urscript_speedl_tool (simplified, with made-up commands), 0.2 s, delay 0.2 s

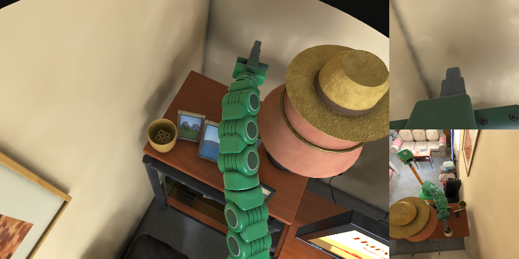R 230 800 633, 29 0 96, 96 0 -29, 0. Camera 1193, 4 92 40, 100 -4 0

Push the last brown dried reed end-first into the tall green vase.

speedl(in_tool([-0.023, -0.001, -0.003, 0.00, 0.00, 0.00]), a=5)
rq_move(255)
